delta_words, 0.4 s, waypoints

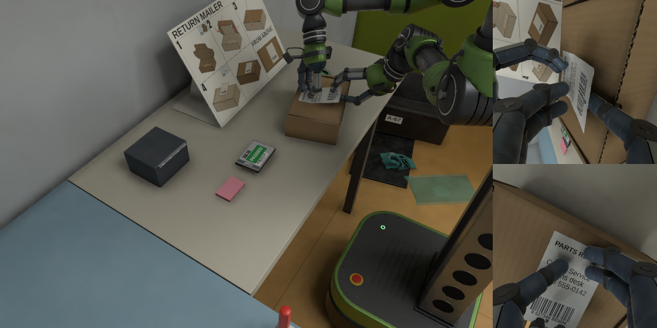R 161 670 932, -4 100 1, -25 -2 97, 16, tips 0 -15 143, 12 18 145, -12 18 145. L 239 657 910, -84 47 26, 45 88 -14, 17, tips 0 19 146, 12 -15 147, -12 -14 146. Base. Camera 758, -2 72 69, 100 3 0

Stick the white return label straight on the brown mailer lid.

R left 1 down 11 tipaway 0 open 3t500497501i500501501m500501501 L right 8 up 2 near 4 tipaway 1 tipright 6 close 2t500497499i500500500m500500500 B500500500
